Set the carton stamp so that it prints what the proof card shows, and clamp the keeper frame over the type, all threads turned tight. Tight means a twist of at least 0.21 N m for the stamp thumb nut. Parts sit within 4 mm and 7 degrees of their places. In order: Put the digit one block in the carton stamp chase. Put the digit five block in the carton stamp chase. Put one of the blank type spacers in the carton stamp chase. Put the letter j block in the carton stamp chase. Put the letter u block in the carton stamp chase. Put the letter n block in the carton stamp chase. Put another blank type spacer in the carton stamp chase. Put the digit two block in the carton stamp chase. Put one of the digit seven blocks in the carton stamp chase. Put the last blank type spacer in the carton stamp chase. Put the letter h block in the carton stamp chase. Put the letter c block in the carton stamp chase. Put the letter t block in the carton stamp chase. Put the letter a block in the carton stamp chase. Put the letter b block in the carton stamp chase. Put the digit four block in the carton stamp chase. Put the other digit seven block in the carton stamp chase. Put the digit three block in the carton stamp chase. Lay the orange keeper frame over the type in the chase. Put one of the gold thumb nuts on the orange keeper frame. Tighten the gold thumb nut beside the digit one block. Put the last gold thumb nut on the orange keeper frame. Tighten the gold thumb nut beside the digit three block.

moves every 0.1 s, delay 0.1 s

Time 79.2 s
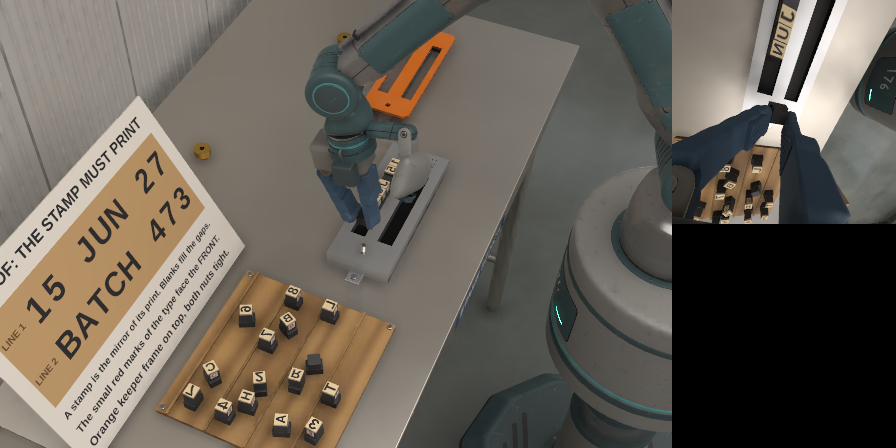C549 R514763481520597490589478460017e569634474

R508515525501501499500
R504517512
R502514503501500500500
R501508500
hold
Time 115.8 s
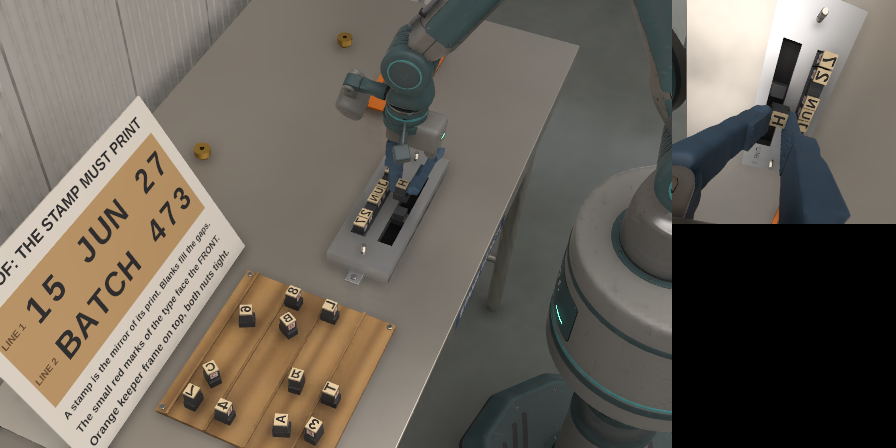C549 R526770502498600500409498542017e580629482

hold
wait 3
R501499499
R501499498
hold
hold
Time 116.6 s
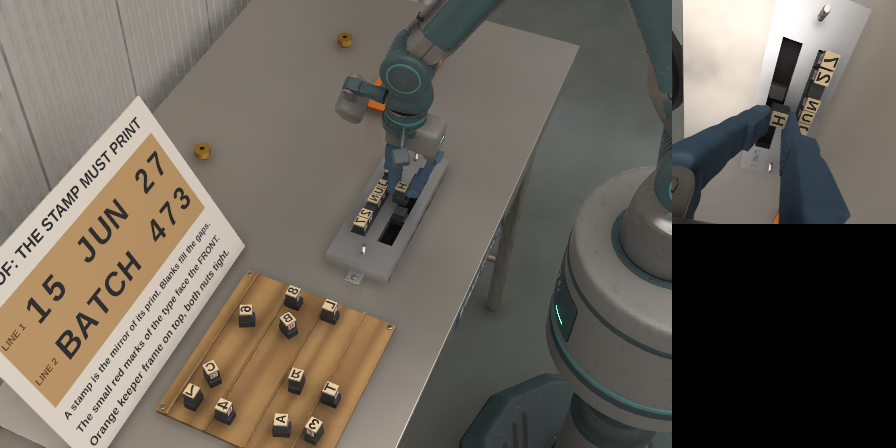C549 R526771502498600500409498542017e580629482

hold
R503501497500500499500
R506502495
R505503496
R503503498
R501503499
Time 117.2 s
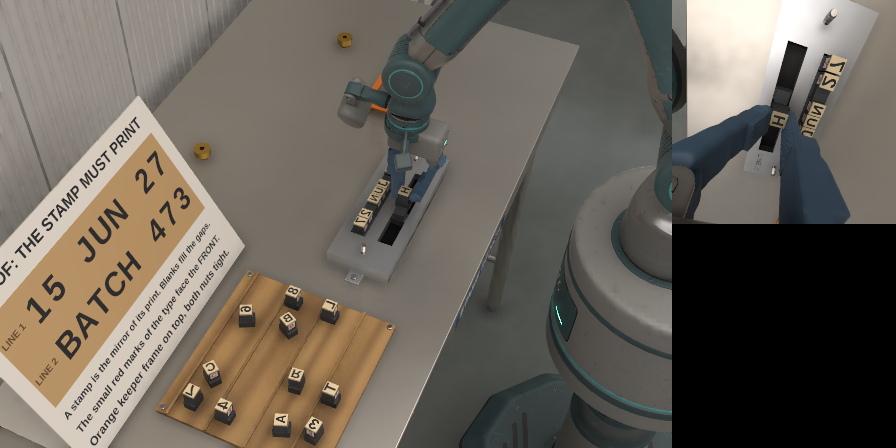C549 R527772501499600500409499542017e579629482

R501503499
R501505499
R501506499
R500506499
R500505498
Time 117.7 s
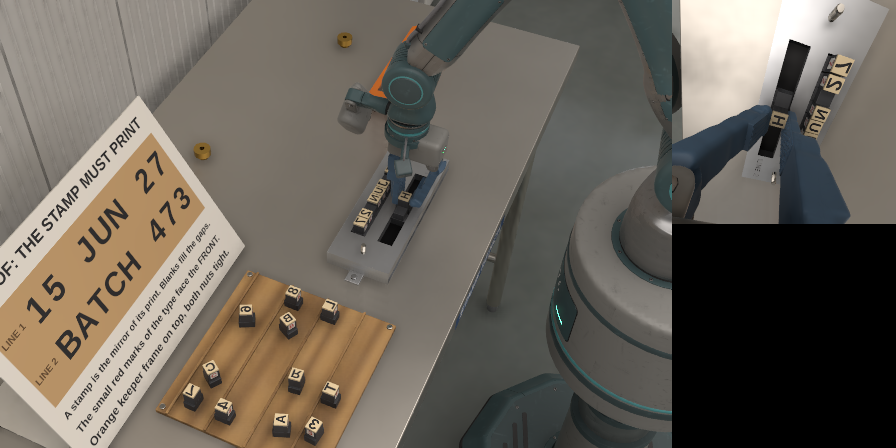C549 R527775501499600500409499542017e577631483

R501503499
hold
hold
hold
R500499499500500500510
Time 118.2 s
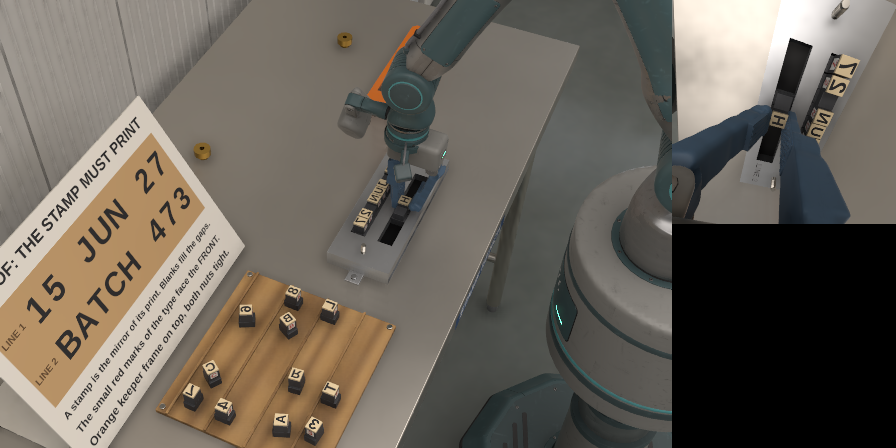C549 R527777500499600500409499542017e576631483

R500499499500500500507
hold
hold
R501498500
R500497500
